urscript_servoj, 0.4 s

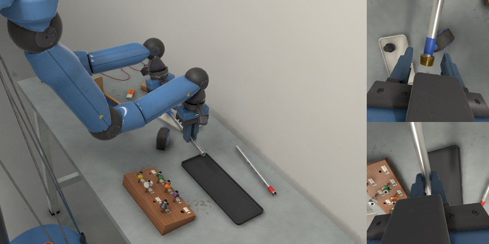R joints -8 19 83 0 -103 -82, 545 -148 931, -2 0 -100, 100 0 -2, 15. L joints -16 17 84 17 -90 -73, 545 19 930, 10 -32 -94, -100 0 -10, 54. Torso joints 789. Base. Camera -126 -1178 1945, 42 67 -61, 87 -49 6
servoj([-0.1411, 0.3389, 1.4466, 0.0054, -1.8033, -1.4249]) # right
rq_move(214) # right
servoj([-0.2749, 0.2975, 1.4640, 0.2881, -1.5732, -1.2802]) # left
rq_move(109) # left
set_torso([0.789])
set_base([0.000, 0.000, 0.0000])

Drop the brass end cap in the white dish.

servoj([-0.1393, 0.3381, 1.4497, 0.0099, -1.8047, -1.4257]) # right
rq_move(254) # right
servoj([-0.2744, 0.2999, 1.4620, 0.2884, -1.5744, -1.2805]) # left
rq_move(254) # left
set_base([0.000, 0.000, 0.0002])
